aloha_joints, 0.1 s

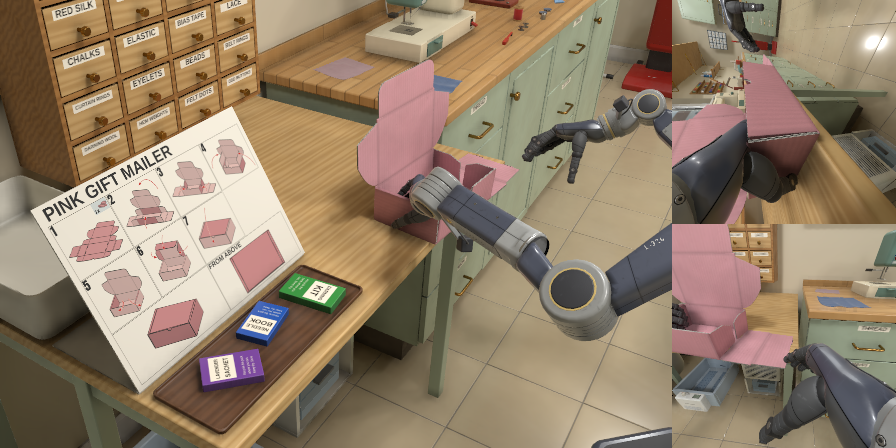R joints 61 15 -36 103 48 -72 3, 505 -254 829, 23 57 -79, 97 -20 14, 96, tips 15 -10 124, 21 104 125, 4 105 125, -12 104 122, -28 103 103. L joints 30 59 -66 59 87 -47 -103, 682 102 819, 69 -7 -72, 9 100 -1, 25, tips 15 -26 124, 20 -65 125, 4 -66 125, -12 -62 121, -28 -63 109. Torso joints 497. Base. Camera 171 1157 1554, 45 -71 -54, -84 -54 0
[0.527, 1.023, -1.145, 1.032, 1.521, -0.827, -1.801, 0.26, 0.015, -0.026, 0.124, 0.020, -0.065, 0.125, 0.004, -0.066, 0.125, -0.012, -0.062, 0.121, -0.028, -0.063, 0.109, 1.056, 0.257, -0.633, 1.802, 0.836, -1.255, 0.056, 1.00, 0.015, -0.010, 0.124, 0.021, 0.104, 0.125, 0.004, 0.105, 0.125, -0.012, 0.104, 0.122, -0.028, 0.103, 0.103, 0.497, 0.000, 0.000, 0.000]

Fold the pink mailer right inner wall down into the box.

[0.529, 0.987, -1.141, 1.020, 1.527, -0.798, -1.868, 0.24, 0.015, -0.028, 0.124, 0.021, -0.066, 0.125, 0.004, -0.066, 0.125, -0.012, -0.062, 0.121, -0.027, -0.064, 0.109, 1.106, 0.177, -0.585, 1.689, 0.997, -1.230, -0.086, 1.00, 0.015, -0.010, 0.124, 0.021, 0.104, 0.125, 0.004, 0.105, 0.125, -0.012, 0.104, 0.122, -0.028, 0.103, 0.103, 0.496, 0.000, 0.000, 0.000]
